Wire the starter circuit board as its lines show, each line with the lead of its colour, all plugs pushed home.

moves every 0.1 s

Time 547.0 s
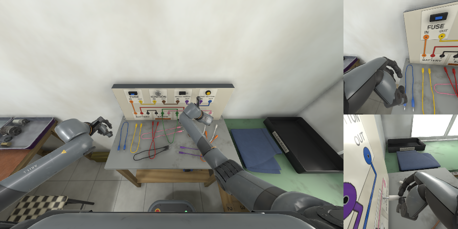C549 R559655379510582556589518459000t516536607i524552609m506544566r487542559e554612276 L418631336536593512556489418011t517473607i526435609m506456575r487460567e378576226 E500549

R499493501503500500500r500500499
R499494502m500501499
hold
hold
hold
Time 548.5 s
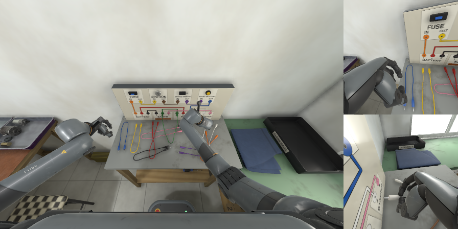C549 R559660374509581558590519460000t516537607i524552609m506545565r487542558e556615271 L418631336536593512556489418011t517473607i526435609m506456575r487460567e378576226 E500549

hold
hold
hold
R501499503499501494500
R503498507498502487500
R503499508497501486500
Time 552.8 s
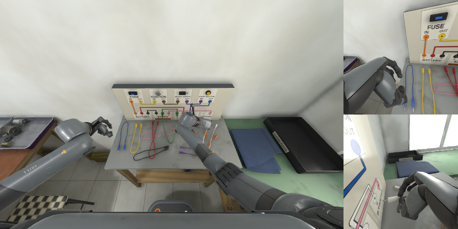C549 R561658374528576558591498459000t515537608i524551609m506545563r486543557e554614274 L418631336536593512556489418011t517473607i526435609m506456575r487460567e378576226 E500549

R500500500i500495497
hold
R500499500
R500497504501502501500
R500494508502503502500
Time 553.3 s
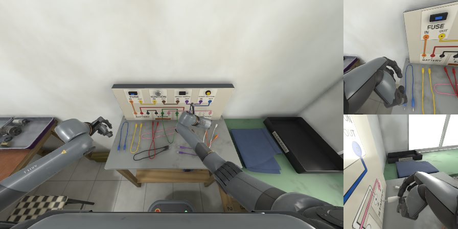C549 R561657375529576559590499457000t515537608i524551609m506545564r486543557e554613275 L418631336536593512556489418011t517473607i526435609m506456575r487460567e378576226 E500549

R500494508501503502500
R501497505500502501500
R501498505
R500499504
R499498503
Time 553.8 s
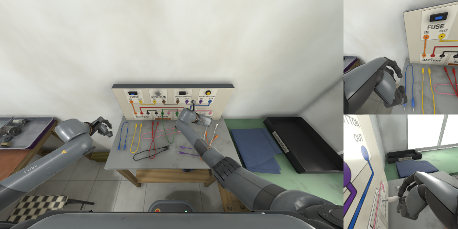C549 R561656378529576558589500455000t515537608i524551609m506545564r486543557e552611279 L418631336536593512556489418011t517473607i526435609m506456575r487460567e378576226 E500549

R499497502
R498496504t503507497i500494496
R498495506i499493496
R498495506501500501500t503508496i499492495
R498496506t504508496i499491495m500500499
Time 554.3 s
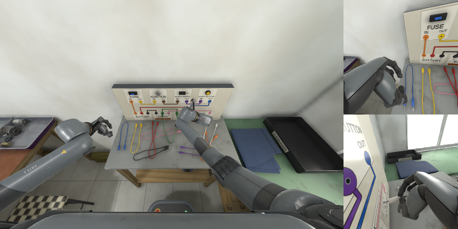C549 R561654379529576558589501454000t514538607i524552609m506545564r486543557e552610280 L418630336536593512556489418011t517473607i526435609m506456575r487460567e378577226 E500549

Rt505509495i499490494
R497499505
R497500505
hold
hold
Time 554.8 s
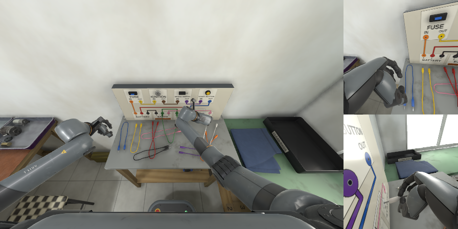C549 R560654379529576558589501454000t513538607i524552609m506545563r486543557e551610280 L418630336536593512556490418011t517473607i526435609m506456575r487460567e378577226 E500549

hold
hold
hold
hold
hold
hold
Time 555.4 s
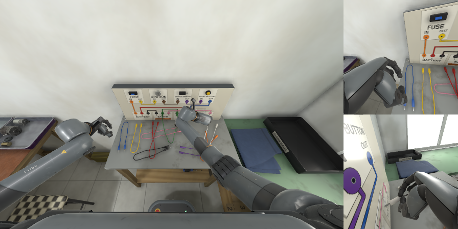C549 R560654379529576559589501454000t513539606i524551609m506545563r486543557e552610280 L418631336536593512556489418011t517473607i526435609m506456575r487460567e378576226 E500549

hold
hold
hold
R501500501 L501500501
hold
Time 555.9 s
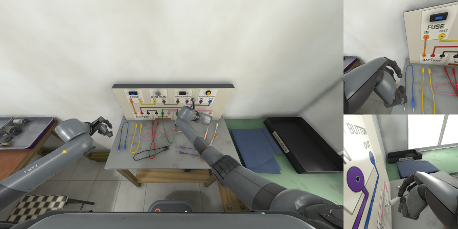C549 R560654380529576559589501455000t513539606i524551609m506545563r486543557e552610280 L418631336536593512556489418011t517473607i526435609m506456575r487460567e378577226 E500549

R501500499t505506498i499493496r500500499
R501500496t505503499i500495497
R501500492
R498502487m500500501r500500501 L499500499
R497504485m500500502
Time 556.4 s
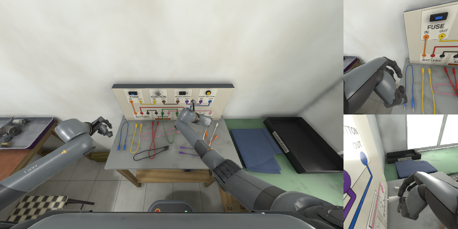C549 R560654375529576559589501455000t515538607i524551609m506545564r486543556e552612276 L418631336536593512556489418011t517473607i526435609m506456575r487460567e378577226 E500549

R497504489499499500500
R498503495
R499502499
Rr500499501
hold
hold
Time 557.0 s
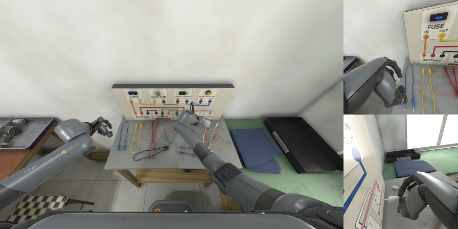C549 R559656373528576558590501455000t515538607i524551609m506545565r487542558e553614274 L418631336536593512556489418011t517473607i526435609m506456575r487460567e378576226 E500549

hold
R501503505499501507500
R503507509498502513500
R503507510497501514500
R503506508497501512500e503496507
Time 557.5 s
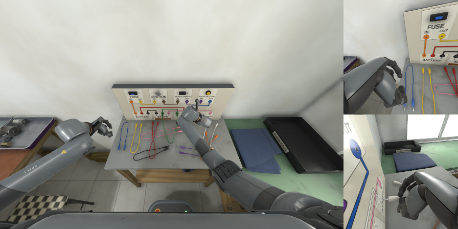C549 R559658376515582555587515453000t515537608i524551609m506545565r487542558e552612276 L418631336536593512556489418011t517473607i526435609m506456575r487460567e378576226 E500549

R502504505498501509500
R502501503499501505500
R500500503500500502500
R500499503500500501500
R500497503
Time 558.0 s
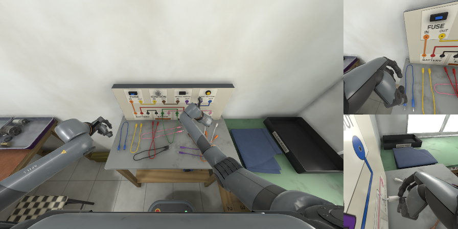C549 R560659378510584554585520452000t515538607i524551609m506545565r487542558e553611278 L418631336536593512556489418011t517473607i526435609m506456575r487460567e378576226 E500549

R500495502
R499494501501500500500
R499493500502500500500
R499492501503499500500m500499501r500500501
R499492502t503505498
